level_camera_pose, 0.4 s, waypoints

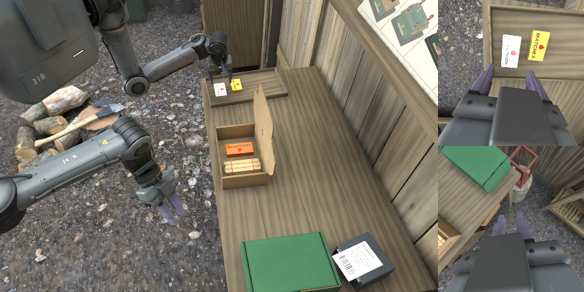R -150 776 415, 43 81 -40, -56 -11 -82, 26. L -32 879 1126, 0 98 20, 100 -1 5, 70. Base. Camera 989, -3 76 65, 100 5 0
R463694354543581460444489418026 L492720531500598520600499505070 B500500500

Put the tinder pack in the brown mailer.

L491720535498598521599500512070
